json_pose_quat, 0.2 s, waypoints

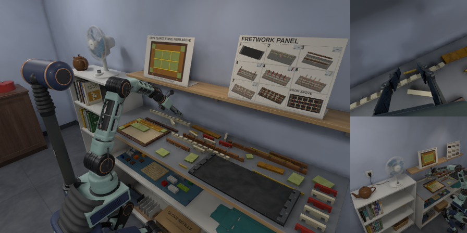R 702 117 56, 67 -13 -74, -19 -98 0, 56. Base. Camera -298 -830 694, 64 63 -43, 68 -73 -4
{"arm": {"position": [0.702, 0.117, 0.056], "rotation": [0.035, 0.927, -0.089, 0.362], "gripper": 0.056}, "base": [0.000, 0.000, 0.000]}

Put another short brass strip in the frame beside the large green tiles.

{"arm": {"position": [0.714, 0.114, 0.054], "rotation": [0.028, 0.936, -0.073, 0.344]}}
